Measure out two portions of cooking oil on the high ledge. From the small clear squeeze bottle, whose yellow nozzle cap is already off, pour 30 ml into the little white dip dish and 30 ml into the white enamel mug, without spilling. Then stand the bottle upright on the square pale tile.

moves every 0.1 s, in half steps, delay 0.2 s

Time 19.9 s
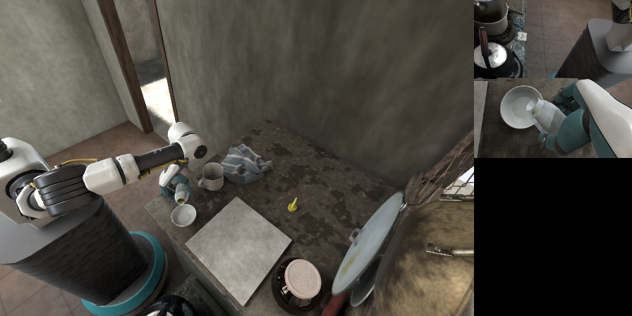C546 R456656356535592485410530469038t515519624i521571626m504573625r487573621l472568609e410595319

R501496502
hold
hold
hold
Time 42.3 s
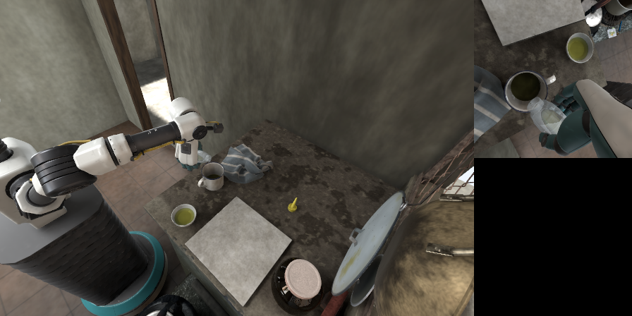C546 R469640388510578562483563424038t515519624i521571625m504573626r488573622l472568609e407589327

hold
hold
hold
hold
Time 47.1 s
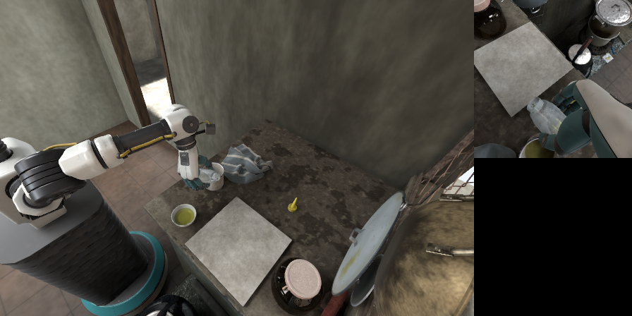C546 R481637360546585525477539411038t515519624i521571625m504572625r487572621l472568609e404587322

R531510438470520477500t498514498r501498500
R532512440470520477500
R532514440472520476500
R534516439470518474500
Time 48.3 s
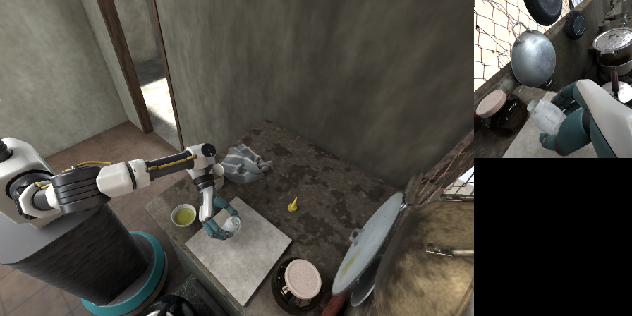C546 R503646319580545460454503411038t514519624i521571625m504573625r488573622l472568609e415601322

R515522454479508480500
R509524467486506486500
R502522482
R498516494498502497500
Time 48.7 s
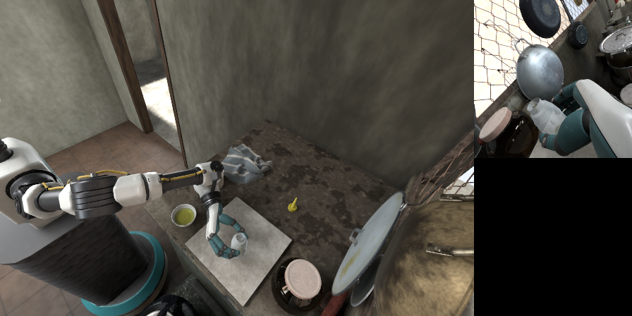C546 R507651310582527450448498414038t514519624i521571625m504573625r488573622l472568609e420607322

R496508501
hold
hold
R497496499
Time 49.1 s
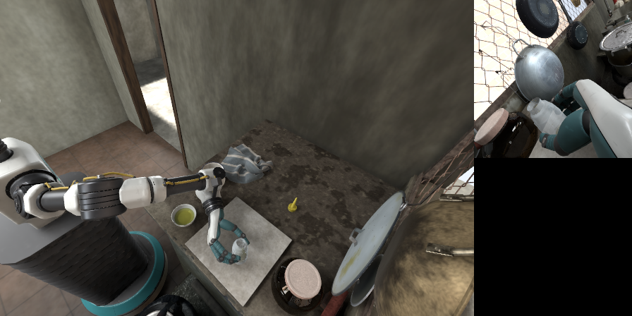C546 R508654309582525449448498415038t514519624i521571625m504573625r488573622l472568609e421609323

hold
R497498499
R496500501
R496504501
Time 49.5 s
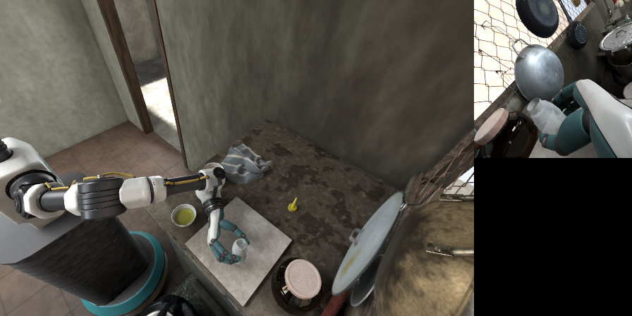C546 R508654309582525449448498415038t514519624i521571625m504573625r488573622l472568609e421609323

R496506501
R496506501t502514498
R497504499
R496496501
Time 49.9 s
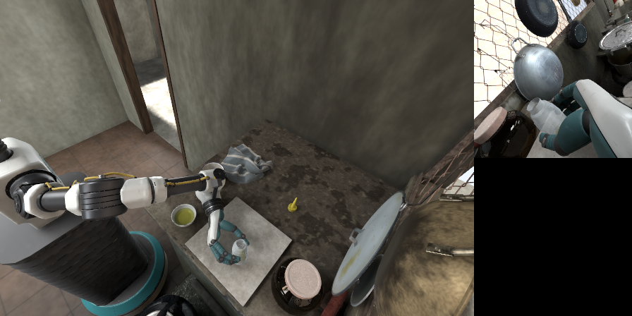C546 R508655309582525449448498415038t515519624i521571625m504573625r488573622l472568609e421609323

hold
hold
hold
Rt499515497
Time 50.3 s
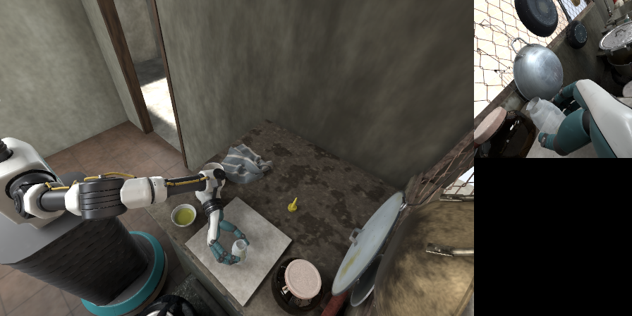C546 R508655309582526449448498415038t516519624i521571625m504572625r488573622l472568609e421609323

hold
Rt499511498i500494499m500497499
R497494499t500504500i500498500m500499500r500499500
Rt500499500i500501500m500501500r500501500l500501500
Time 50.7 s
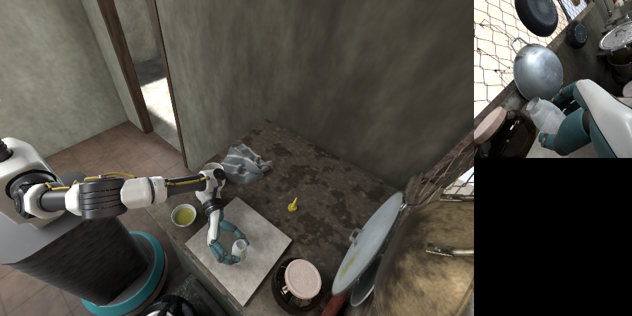C546 R508655309582526449448498415038t516519624i521571625m504572625r488573622l472568609e421609323

R496492501t500497500i500503500m500503500r500503500l500504500
R494490502t500495500i500505500m500505500r500506500l500506500
R494488502t500484500i500518500m500516500r500515500l499521500
R492484503t500476500i500527500m500526500r500522500l499526497
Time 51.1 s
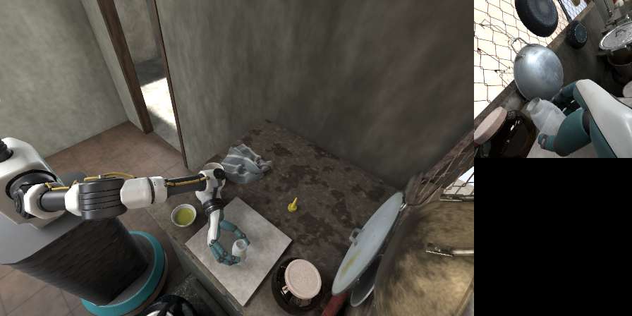C546 R508654309582526449448498415045t516515625i521574626m504576625r488576622l472572609e421609323

R489472505t500479499i500524499m500524500r500523500l500521495
R486458507l501513495
R481442511i500504499r500507499l501507496
R477432513
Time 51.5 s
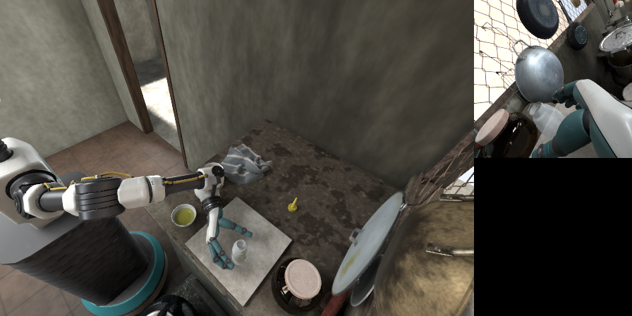C546 R506650309582526449448498415096t515491624i521602625m504603626r488602622l472599605e420607322

R476426514r500501500
R475428512
R479440512
R484450508
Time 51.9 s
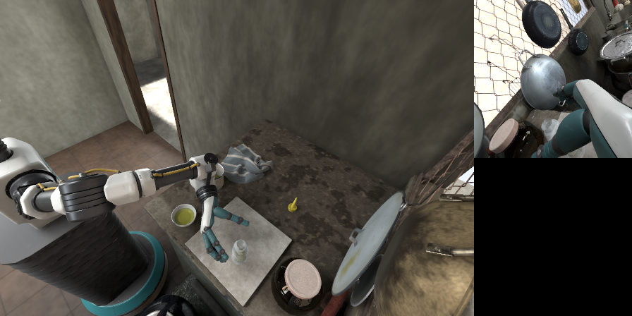C546 R502638312582526449448498415096t515490624i521603625m504604625r487604622l473599605e415601319

R490466507
R492480503
R494490502
hold
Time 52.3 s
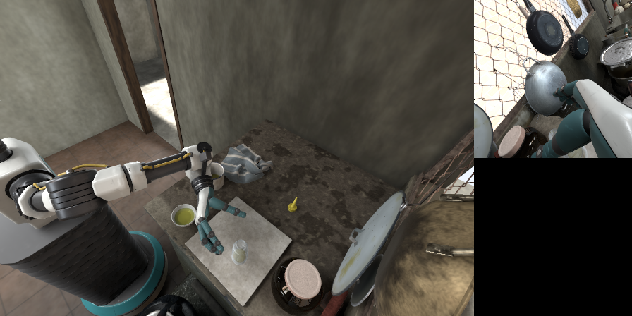C546 R500631313582526449448498415096t515490624i521603625m504604625r487604622l473599605e413598319

hold
hold
hold
hold
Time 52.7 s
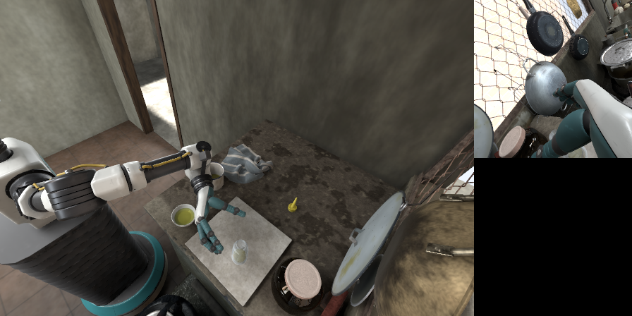C546 R500631313582526449448498415096t515490624i521603625m504604625r487604622l473599605e413598319

hold
hold
hold
hold
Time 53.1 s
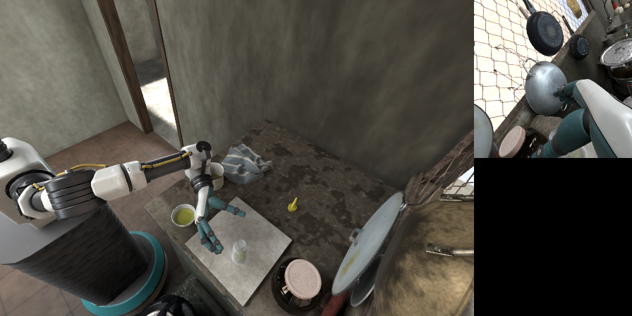C546 R500631313582526449448498415096t515490624i521603625m504604625r487604622l473599605e413598319

hold
hold
hold
hold
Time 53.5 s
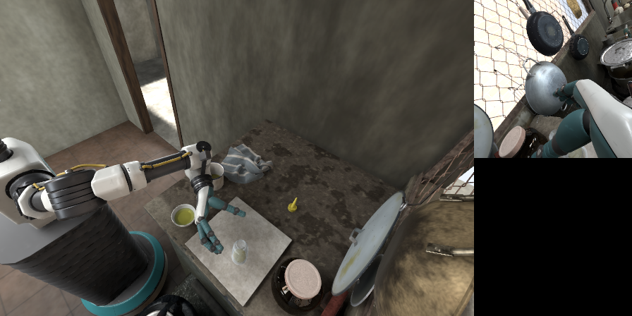C546 R500631313582526449448498415096t515490624i521603625m504604625r487604622l473599605e413598319

hold
hold
hold
hold
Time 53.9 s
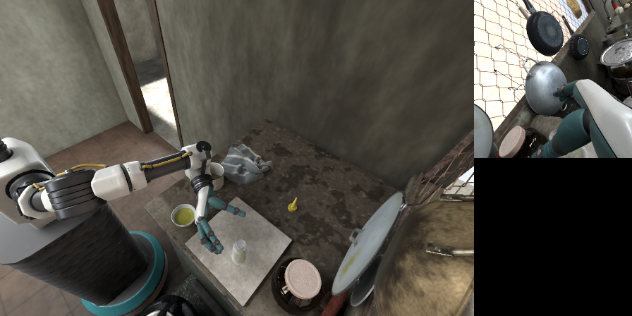C546 R500631313582526449448498415096t515490624i521603625m504604625r487604622l473599605e413598319

done
